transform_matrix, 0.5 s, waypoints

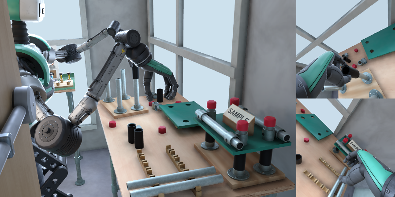R 463 -350 282, 0 0 -100, 99 16 0, 44, tips 15 18 125, 21 77 126, 3 76 126, -13 77 122, -28 79 109. L 538 248 270, 0 1 -100, -98 -22 -1, 18, tips 14 -23 124, 15 -68 125, 6 -45 63, -10 -43 56, -22 -42 51. Base. Camera 183 -1182 566, 27 91 -32, 96 -29 -3
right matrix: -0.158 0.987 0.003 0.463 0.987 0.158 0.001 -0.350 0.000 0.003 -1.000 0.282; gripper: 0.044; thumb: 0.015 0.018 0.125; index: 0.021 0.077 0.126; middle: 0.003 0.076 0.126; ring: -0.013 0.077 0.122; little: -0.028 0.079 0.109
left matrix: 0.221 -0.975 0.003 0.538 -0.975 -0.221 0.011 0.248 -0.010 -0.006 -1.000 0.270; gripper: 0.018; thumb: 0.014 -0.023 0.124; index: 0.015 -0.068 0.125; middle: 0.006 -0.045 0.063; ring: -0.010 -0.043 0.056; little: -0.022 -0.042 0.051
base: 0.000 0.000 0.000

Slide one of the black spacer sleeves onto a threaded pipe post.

right thumb: 0.015 0.017 0.125; ring: -0.013 0.076 0.122
left matrix: 0.184 -0.974 0.130 0.538 -0.835 -0.225 -0.502 0.251 0.519 -0.017 -0.855 0.205; gripper: 0.003; thumb: 0.018 -0.054 0.113; index: 0.020 -0.038 0.113; ring: -0.010 -0.042 0.056
